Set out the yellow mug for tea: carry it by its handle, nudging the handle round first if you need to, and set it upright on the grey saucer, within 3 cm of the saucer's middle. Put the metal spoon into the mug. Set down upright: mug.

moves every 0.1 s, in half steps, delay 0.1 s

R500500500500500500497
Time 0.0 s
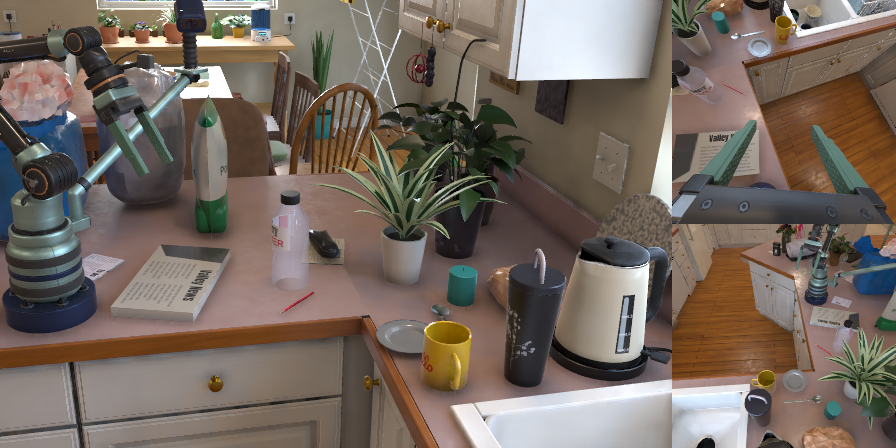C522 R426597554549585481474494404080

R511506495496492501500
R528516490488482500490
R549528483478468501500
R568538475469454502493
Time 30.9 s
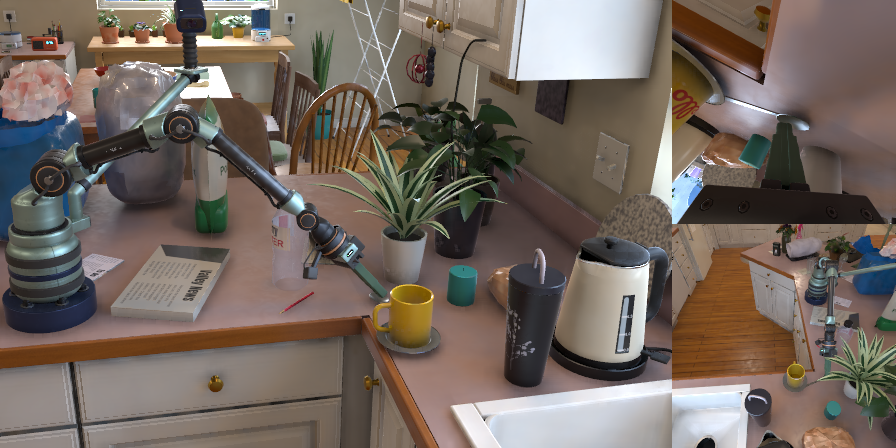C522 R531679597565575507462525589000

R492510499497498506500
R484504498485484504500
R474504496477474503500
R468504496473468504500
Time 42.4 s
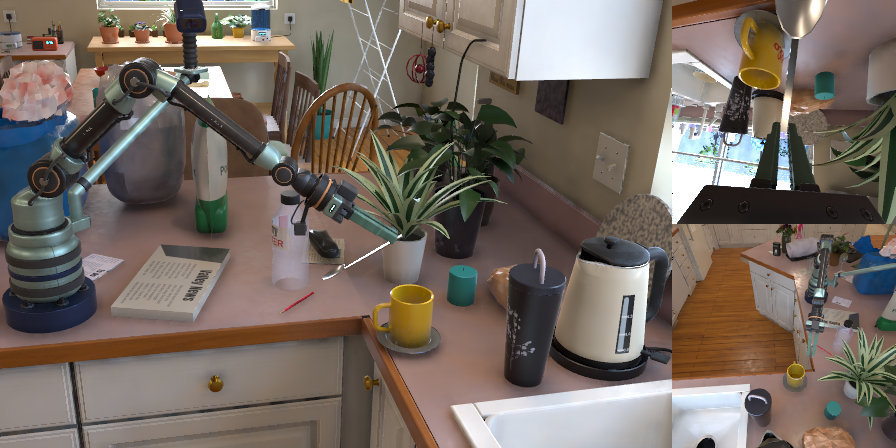C522 R534632570588547495505500600010

R557436456495506447500
R566448459495506449500
R570460461495504453500
R561474468495504463500
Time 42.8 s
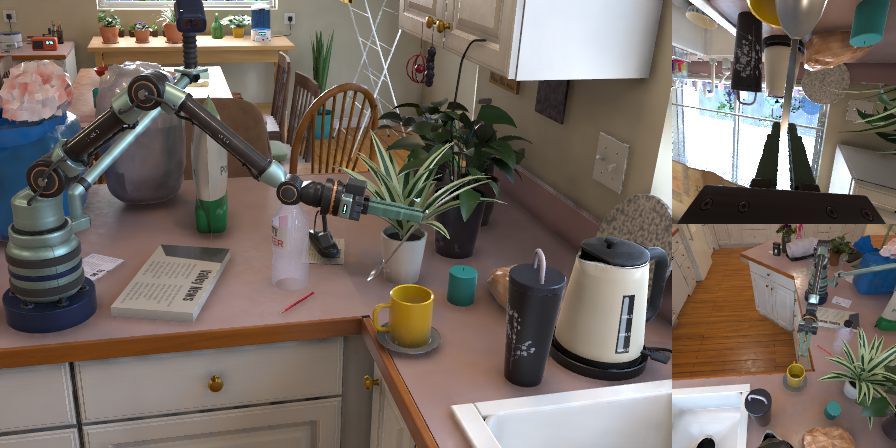C522 R545618561599511490510500600010

R544484478498502473500
R524494489498502486500
hold
hold
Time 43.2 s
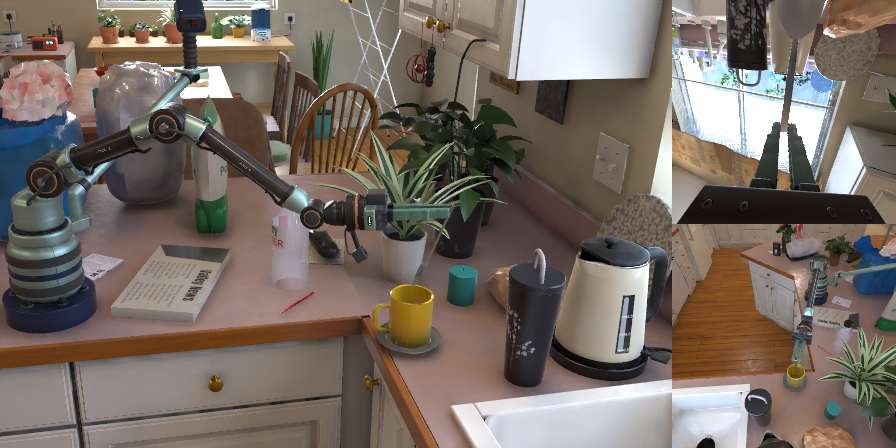C522 R555615556599490488512500599010

R500500500500500500500
R500502500
R494518497
R489538494
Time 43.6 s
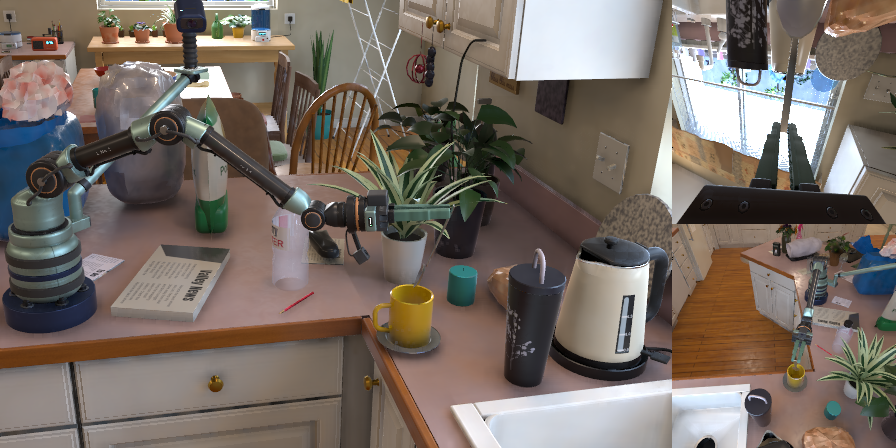C522 R554616556599490488512500599010

R486554496
R490562499500500500500
R492568501
R492566501
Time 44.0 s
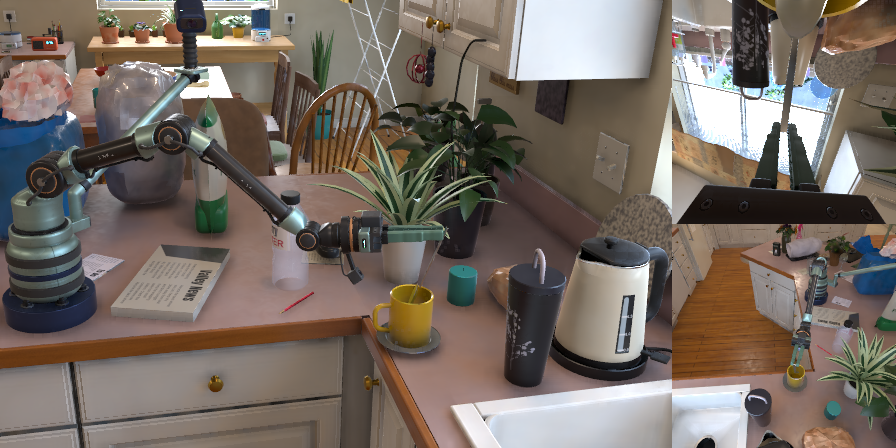C522 R552629556599490488512500599010

R494558501
R494548499
R496536499
R498524500500500500524
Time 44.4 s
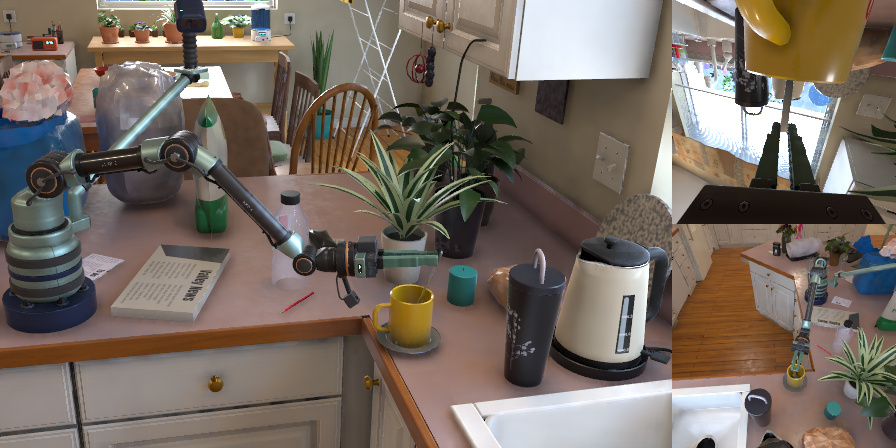C522 R550639556599490488512500599010

R498512502
hold
hold
hold
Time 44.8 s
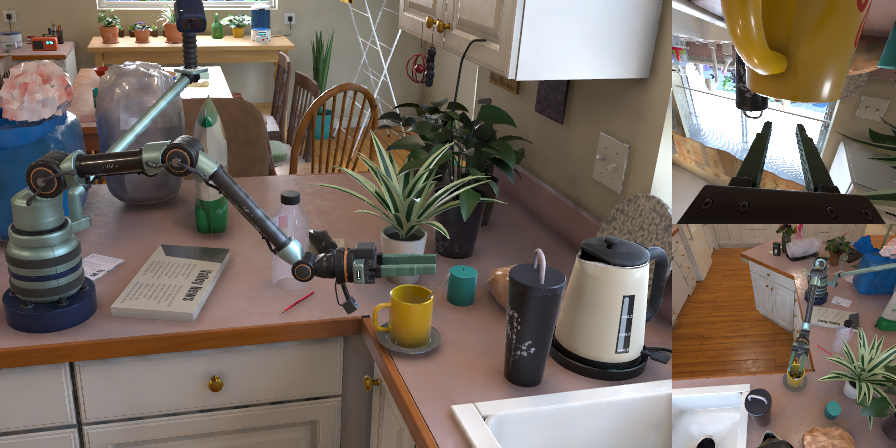C522 R550641556599489488512500599034

hold
R477498503500500500503
R453494505500500502516
R430484508501500506500
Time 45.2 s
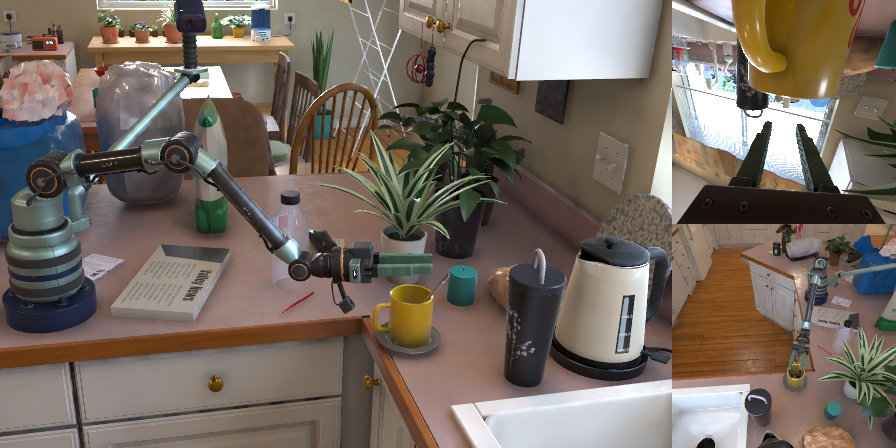C522 R545640556599490488512500599034

R416472510502500512536
R411460512503500523500
R413454512504500529534
R428460510505500525500
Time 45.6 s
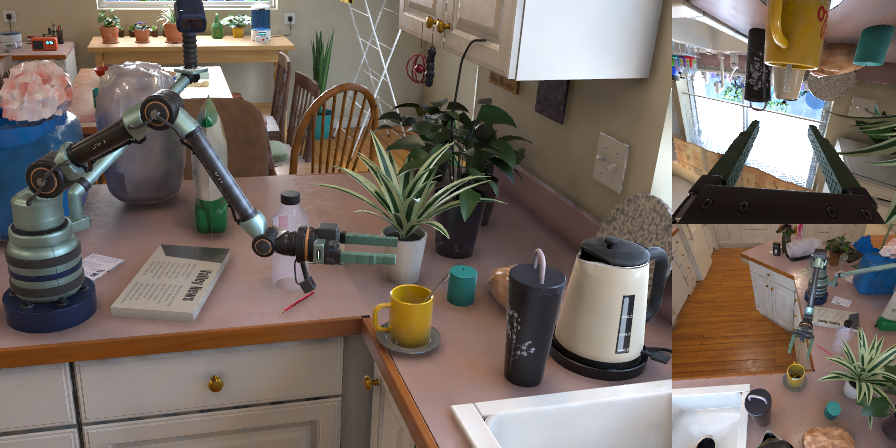C522 R528633559599505488512500599080

R449472507503500519500
R473484504
R492494501499500504500
hold
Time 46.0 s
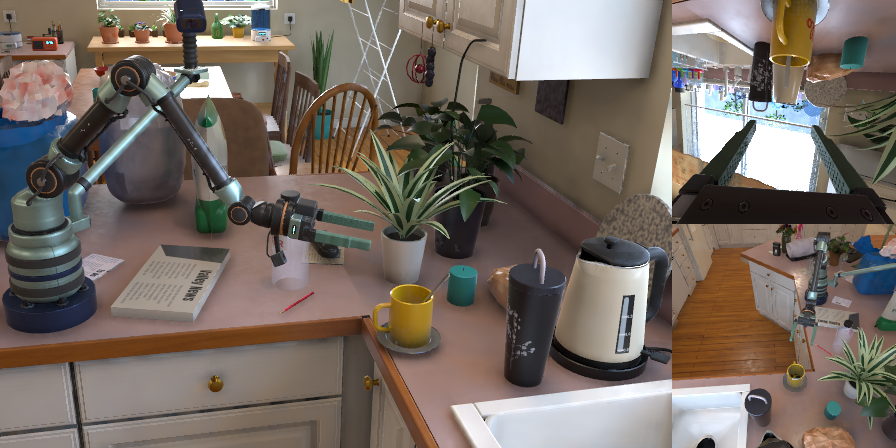C522 R521629560598514488512500599080

hold
hold
hold
hold
